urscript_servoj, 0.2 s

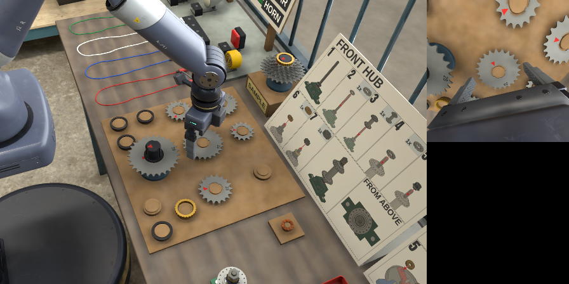R joints 20 49 86 0 45 30, 504 -164 32, 0 0 -100, 77 63 0, 110. Torso joints 506. Base. Camera 213 -766 828, 30 56 -77, 92 -40 7
servoj([0.3551, 0.8615, 1.4968, 0.0027, 0.7834, 0.5289])
rq_move(0)
set_torso([0.506])
set_base([0.000, 0.000, 0.0000])

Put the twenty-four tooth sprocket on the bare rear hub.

servoj([0.3546, 0.8851, 1.4943, 0.0027, 0.7617, 0.5293])
set_base([0.000, 0.000, 0.0003])
